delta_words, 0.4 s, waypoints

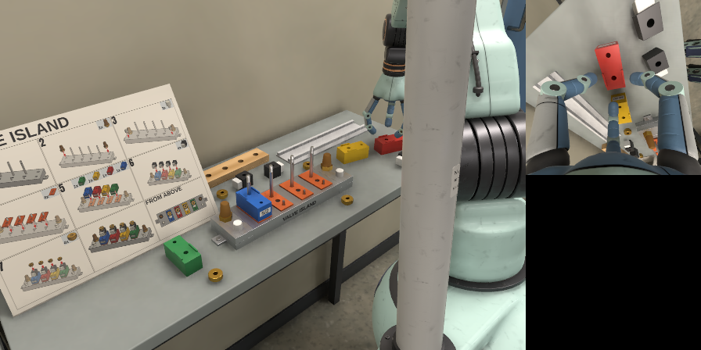R 310 518 1027, -1 100 0, -36 0 -93, 55, tips 0 -35 147, 31 18 147, -31 18 146. Base. Camera 586, -2 54 84, 100 3 0

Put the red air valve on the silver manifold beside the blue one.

R down 35 near 1 tipaway 0 close 1t500500500i500500500m500500500 B500500500
